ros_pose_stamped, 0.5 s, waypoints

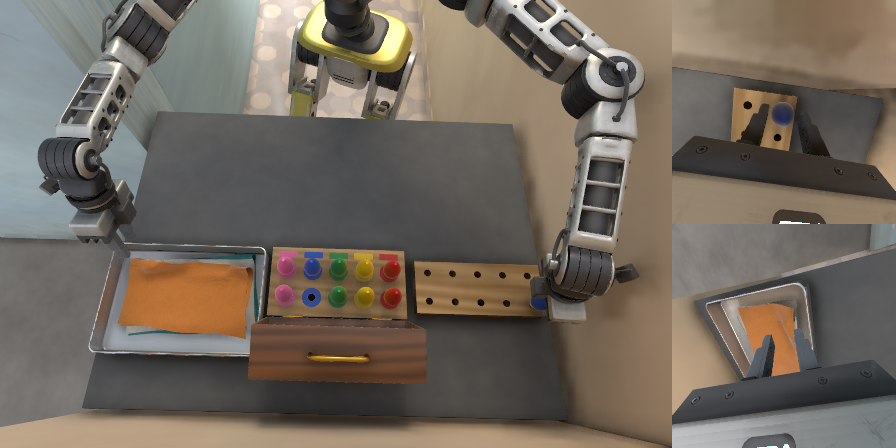R 660 -215 889, 31 10 -95, -89 -31 -32, 28. L 464 584 869, -8 30 -95, 97 26 0, 41. Base. Camera 730 227 1561, -35 -11 -93, -35 94 2
right_pose: {position: {x: 0.6602, y: -0.2155, z: 0.8888}, orientation: {x: -0.805, y: 0.570, z: -0.097, w: 0.132}}
right_gripper: {position: 0.0284}
left_pose: {position: {x: 0.4643, y: 0.5836, z: 0.8694}, orientation: {x: -0.603, y: -0.783, z: -0.093, w: 0.125}}
left_gripper: {position: 0.0415}
base: {forward: 0.0000, left: 0.0000, turn_left: 0.000}

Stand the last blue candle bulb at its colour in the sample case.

right_pose: {position: {x: 0.6603, y: -0.2156, z: 0.8889}, orientation: {x: -0.805, y: 0.571, z: -0.097, w: 0.132}}
left_pose: {position: {x: 0.4644, y: 0.5838, z: 0.8474}, orientation: {x: -0.603, y: -0.782, z: -0.093, w: 0.124}}
